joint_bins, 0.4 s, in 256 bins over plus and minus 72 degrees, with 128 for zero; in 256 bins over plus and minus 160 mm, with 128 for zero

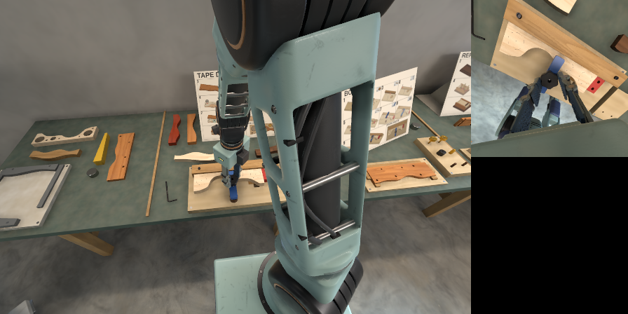R joints -38 18 -25 132 15 32 138, 366 96 101, 1 1 -100, 70 -71 0, 41. Torso joints 430. Base. Camera -5 127 680, 62 -7 -78, -11 -99 0

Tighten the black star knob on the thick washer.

127 128 128 128 128 128 131 50 128 128 128 128
